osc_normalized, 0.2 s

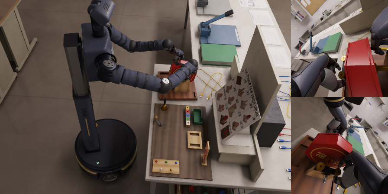R 647 -15 177, 0 -1 -100, 42 91 -1, 16, tips 15 25 124, 16 69 126, 6 43 74, -10 40 66, -22 40 58. L 611 144 180, 0 -1 -100, -92 -38 0, 17, tips 15 -24 124, 15 -69 125, 6 -43 74, -10 -41 64, -22 -39 59. Base. Camera 45 -1425 1535, 14 67 -73, 98 -18 2

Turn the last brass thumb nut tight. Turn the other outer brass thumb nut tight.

[-0.004, 0.000, 0.000, 0.012, -0.003, 0.159, 0.66, 0.000, 0.000, 0.000, 0.000, 0.000, 0.000, 0.000, 0.000, 0.000, 0.000, 0.000, 0.000, 0.006, -0.003, 0.008, -0.005, 0.001, -0.001, 0.011, 0.004, 0.150, 0.65, 0.000, 0.000, 0.000, 0.000, 0.000, 0.000, 0.000, 0.000, 0.000, 0.000, 0.008, 0.002, 0.000, 0.000, 0.000, 0.000, 0.000, 0.000]
